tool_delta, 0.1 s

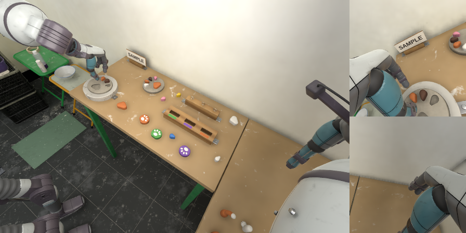R 368 343 175, 0 100 0, 87 0 50, 119, tips 21 -14 152, 30 130 154, 6 130 155. L -310 531 630, 0 100 0, -33 0 -94, 23, tips 21 -27 153, 22 -87 155, 9 -54 92. Base. Camera 610, 7 80 59, 100 -8 0

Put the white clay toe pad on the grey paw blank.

R500500500t500500500 L521506490500500503496t500497501i500504500m500500500 B500500500
